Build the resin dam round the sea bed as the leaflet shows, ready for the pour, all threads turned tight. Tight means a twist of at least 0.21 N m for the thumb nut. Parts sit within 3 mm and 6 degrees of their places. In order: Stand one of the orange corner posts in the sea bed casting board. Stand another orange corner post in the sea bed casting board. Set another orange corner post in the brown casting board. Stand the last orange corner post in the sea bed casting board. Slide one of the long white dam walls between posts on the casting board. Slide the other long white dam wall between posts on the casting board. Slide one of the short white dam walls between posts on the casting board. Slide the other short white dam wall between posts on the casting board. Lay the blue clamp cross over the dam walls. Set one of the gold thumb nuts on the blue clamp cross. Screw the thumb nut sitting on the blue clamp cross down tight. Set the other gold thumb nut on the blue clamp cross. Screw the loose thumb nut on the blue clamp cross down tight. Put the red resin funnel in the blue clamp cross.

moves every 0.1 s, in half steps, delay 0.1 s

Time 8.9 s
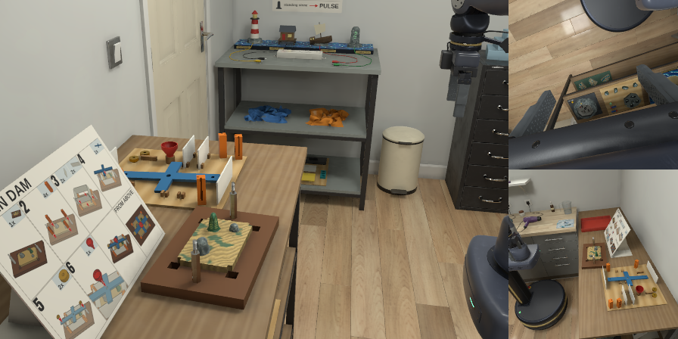C524 R618585531500600501479501402110e643508452

hold
B502498500
B506492500
B511484500
B516476500
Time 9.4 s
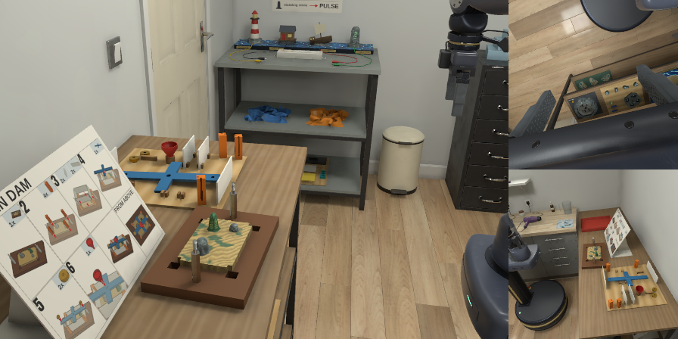C524 R616585534500600501479501402110e641508456

B522469500
B527462499
B531456499
B534452500
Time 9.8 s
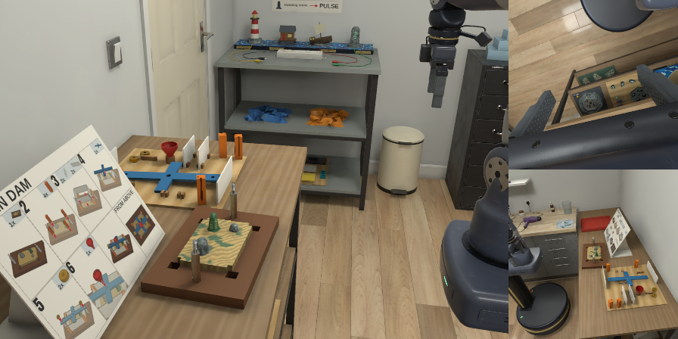C524 R610585550500600501479501402110e636508468

B537448500
B538446499
B540443499
B540443500
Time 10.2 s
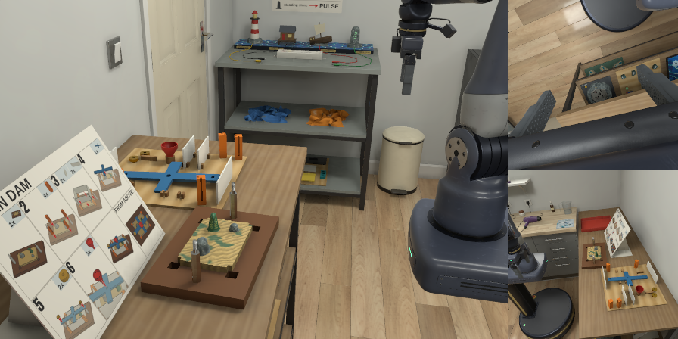C524 R598585579500600501479501402110e622508500

B540444500
B538447499
B534451499
B531456500
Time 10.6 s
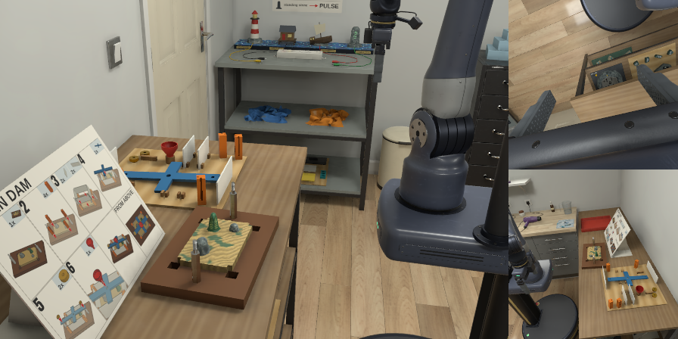C524 R587586605500600501479501402110e611508526

B528461500
B524466500
B518474500
B513481500
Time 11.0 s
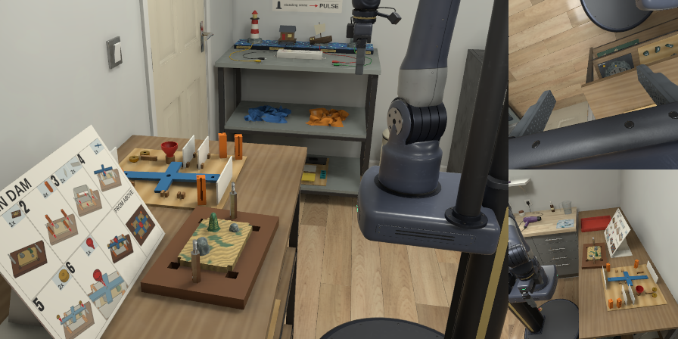C524 R580586622500600501479501402110e604508543

B508489499
hold
hold
hold
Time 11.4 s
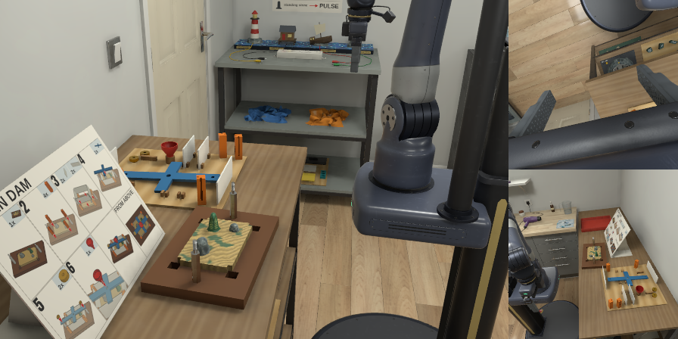C524 R579585625500600501478501402110e603508546

hold
hold
R477506499500498500495
R448512499500494500484
R416522497500490500500
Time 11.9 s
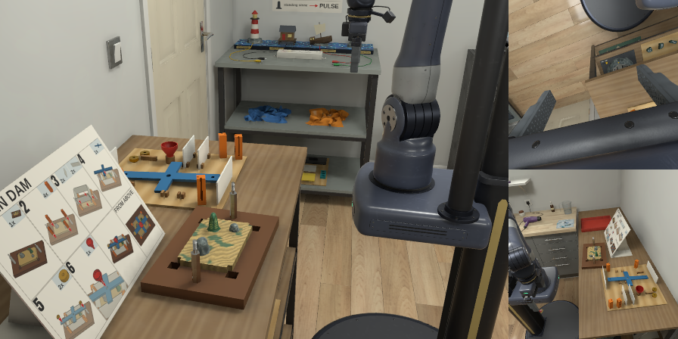C524 R575586625500600501479501402103e603507548

R391528498500486500484
R378532496500484500500
R373536496499484502486
R372536498499484502500
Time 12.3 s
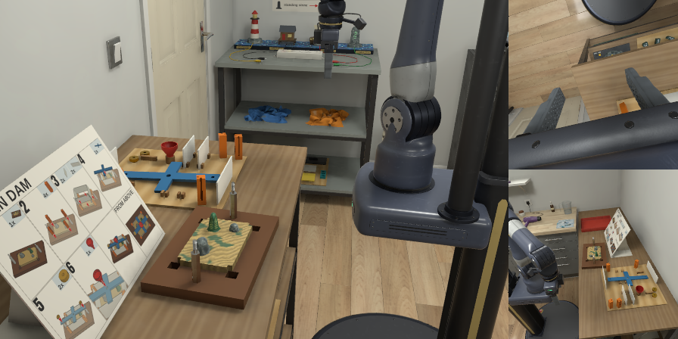C524 R552592624501600501490501401078e596508559

R372534498499484502486
R371534496499484502500
R372536498499484502487
R374538499499486502500
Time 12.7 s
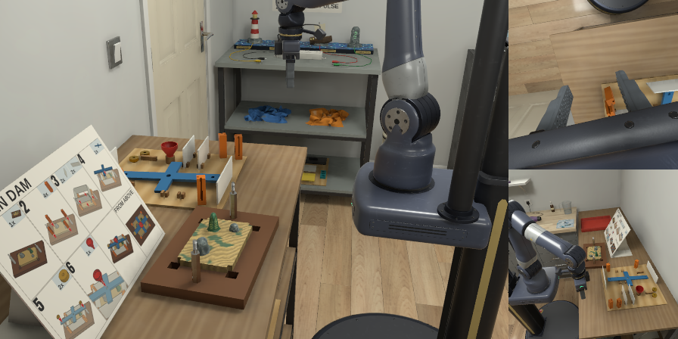C524 R524600623501600500501500400056e580512571

R378542496499486502491
R397556497501488503500
R417572498501490503500
R445582500501492503500
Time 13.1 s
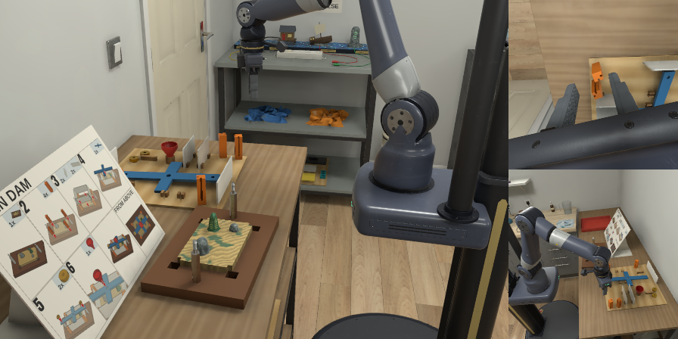C524 R500611622501600500511500401042e562520579

R468586501
R488568500
R498546499500500500497
R503522499500500500497
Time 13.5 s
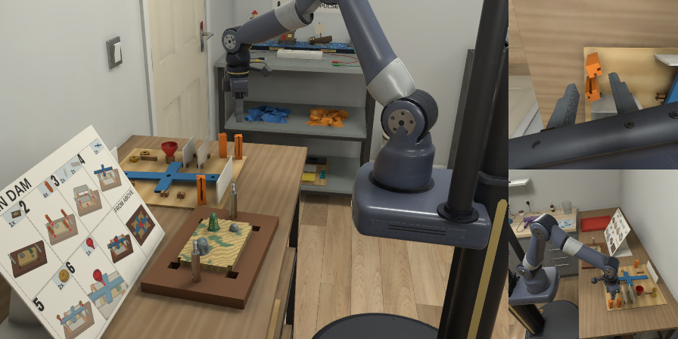C524 R493627621500600500514500401042e555526583

hold
hold
hold
hold
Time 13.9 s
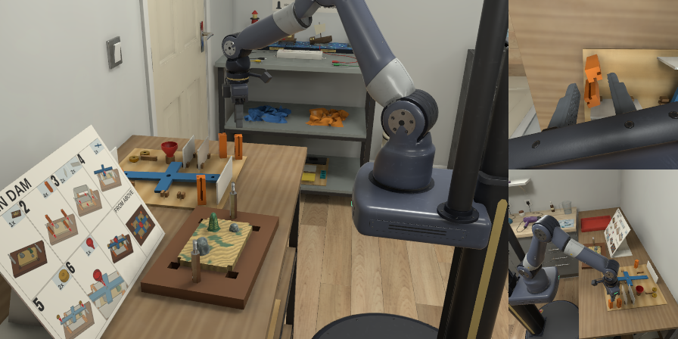C524 R493629621500600500514500401039e554526583

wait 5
R503510499
R501522498500500500497
R501536498
R501542498502500501500
R500544500
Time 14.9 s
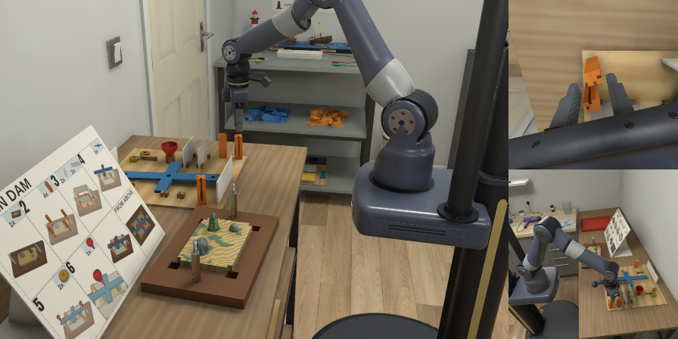C524 R493635621500600500514500401036e552528584

R501542498
R500532500
R503522499
R503512499
